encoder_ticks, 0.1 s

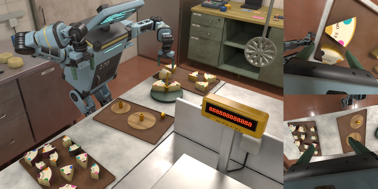R joints 35 123 15 110 131 -102 25, 318 -427 363, 0 0 -100, 0 100 0, 110. L joints 114 85 -97 133 87 -86 -35, 336 369 68, 0 0 -100, 99 11 0, 100. Torso joints 444. Base. Camera 1238 -1253 1003, -48 69 -54, 82 57 -1
2441,3446,2213,3295,3535,888,2329,110,3341,3013,950,3563,3033,1067,1646,100,444,0,0,2048

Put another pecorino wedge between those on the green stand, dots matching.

2447,3442,2210,3296,3533,884,2328,110,3342,3013,950,3566,3034,1066,1650,100,444,16,24,2066
